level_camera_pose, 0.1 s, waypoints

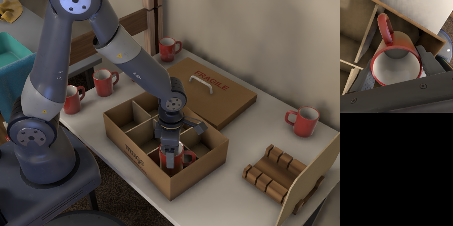R 6 795 687, 1 100 -1, -9 -1 -100, 70. Base. Camera 914, 0 68 74, 100 0 0
R501699422501600499491499400070 B500500500

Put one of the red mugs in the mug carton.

R501709422500600501491501400060
